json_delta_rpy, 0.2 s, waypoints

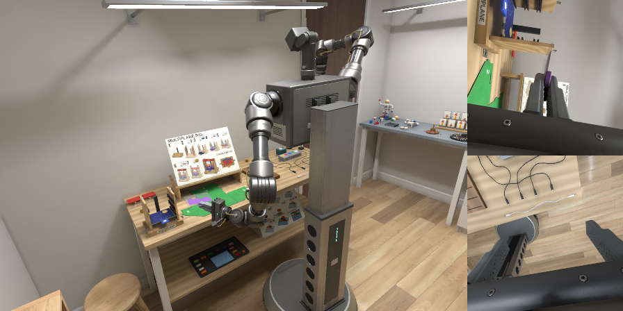R 427 -468 533, 0 0 -100, 0 -100 0, 110. L 177 541 153, 86 50 7, -1 -11 99, 6. Base. Camera -885 875 840, 83 -41 -37, -47 -88 -8

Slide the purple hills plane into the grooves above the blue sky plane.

{"right": {"position": {"x": 0.2, "y": 0.0, "z": 0.0}}, "left": {"position": {"x": -12.4, "y": 67.3, "z": -22.2}, "rotation": {"roll": -5.4, "pitch": 0.2, "yaw": 5.6}, "grip": 0.00}}
